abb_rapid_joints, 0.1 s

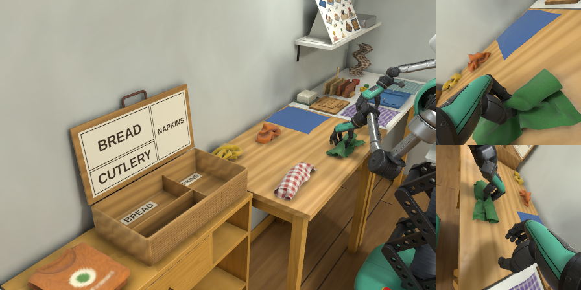R joints 67 88 -78 118 100 -41 -30, 418 -281 902, 1 1 -100, 63 78 2, 45, tips 15 16 124, 21 77 125, 4 77 125, -13 77 122, -28 79 109. L joints 31 9 -57 102 -6 -88 58, 449 -50 816, 2 0 -100, -100 0 -2, 7, tips 15 -26 125, 21 -48 125, 4 -47 125, -13 -48 122, -27 -79 109. Torso joints 272. Base. Camera -127 1665 1712, 53 -71 -46, -80 -60 0
T_ROB_R: MoveAbsJ [66.7,87.9,-77.6,118.0,99.8,-41.3,-30.3], vmax, fine, tool0;
T_ROB_R: g_MoveTo 45.5;
T_ROB_R: Set_thumb [15.1,16.4,124.3];
T_ROB_R: Set_index [20.9,76.9,125.2];
T_ROB_R: Set_middle [4.0,77.0,125.5];
T_ROB_R: Set_ring [-12.9,76.9,122.0];
T_ROB_R: Set_little [-27.5,79.4,109.0];
T_ROB_L: MoveAbsJ [31.3,8.8,-57.1,101.7,-5.6,-88.0,57.6], vmax, fine, tool0;
T_ROB_L: g_MoveTo 6.6;
T_ROB_L: Set_thumb [14.7,-25.9,124.8];
T_ROB_L: Set_index [21.1,-48.0,124.8];
T_ROB_L: Set_middle [4.4,-47.0,124.9];
T_ROB_L: Set_ring [-12.9,-48.3,122.0];
T_ROB_L: Set_little [-27.4,-79.3,109.2];
Set_torso [271.8];
Set_base [0.0,0.0,0.0];

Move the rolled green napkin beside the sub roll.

T_ROB_R: g_MoveTo 45.9;
T_ROB_R: Set_thumb [14.5,16.1,124.2];
T_ROB_R: Set_index [20.9,77.4,125.2];
T_ROB_R: Set_middle [4.0,77.1,125.5];
T_ROB_R: Set_ring [-12.8,76.3,121.5];
T_ROB_R: Set_little [-27.4,79.4,108.9];
T_ROB_L: MoveAbsJ [31.6,8.7,-56.8,102.2,-5.3,-88.7,57.2], vmax, fine, tool0;
T_ROB_L: g_MoveTo 0.0;
T_ROB_L: Set_thumb [17.6,-51.9,116.8];
T_ROB_L: Set_index [19.2,-35.5,119.4];
T_ROB_L: Set_middle [4.7,-41.6,122.0];
T_ROB_L: Set_ring [-12.5,-47.5,121.9];
T_ROB_L: Set_little [-27.4,-78.7,109.2];
